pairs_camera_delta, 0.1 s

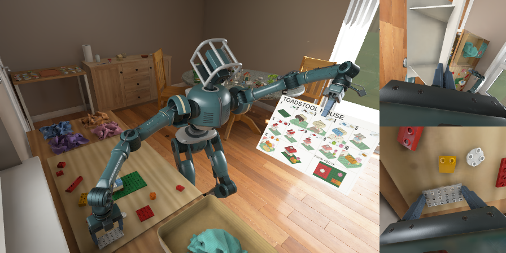R -322 425 832, -4 86 50, 78 -29 55, 89. L 601 -55 931, -40 91 14, -62 -16 -77, 3. Base. Camera 828, 3 -86 -50

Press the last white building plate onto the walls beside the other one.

R: position x=-1 y=-31 z=-5 rotation rx=+0.1 ry=-2.8 rz=-2.2 grip=-11 | L: position x=+0 y=-1 z=+0 rotation rx=-0.2 ry=-0.1 rz=+0.2 grip=-3 | base forward=+0 left=+0 turn_left=+0.0
